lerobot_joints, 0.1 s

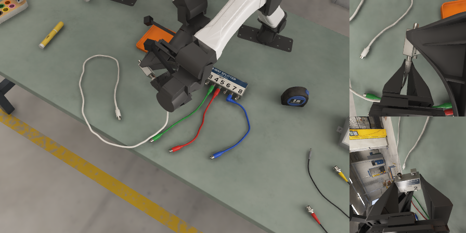R joints 61 35 92 42 150 -20, 387 -37 918, 80 -35 -48, -49 7 -87, 54. L joints 24 44 68 66 61 82, 427 6 908, -17 -46 -87, -85 51 -11, 11. Camera 907 174 1621, -48 -9 -87, -31 95 7
{"right_j1.pos": 60.6, "right_j2.pos": 35.3, "right_j3.pos": 92.4, "right_j4.pos": 41.6, "right_j5.pos": 150.5, "right_j6.pos": -20.0, "right_grip.pos": 72, "left_j1.pos": 23.7, "left_j2.pos": 43.8, "left_j3.pos": 68.3, "left_j4.pos": 65.6, "left_j5.pos": 60.6, "left_j6.pos": 81.9, "left_grip.pos": 15}

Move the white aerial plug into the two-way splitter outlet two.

{"right_j1.pos": 60.5, "right_j2.pos": 35.1, "right_j3.pos": 92.9, "right_j4.pos": 43.6, "right_j5.pos": 151.1, "right_j6.pos": -19.7, "right_grip.pos": 59, "left_j1.pos": 23.2, "left_j2.pos": 43.8, "left_j3.pos": 68.3, "left_j4.pos": 65.5, "left_j5.pos": 62.8, "left_j6.pos": 81.9, "left_grip.pos": 1}
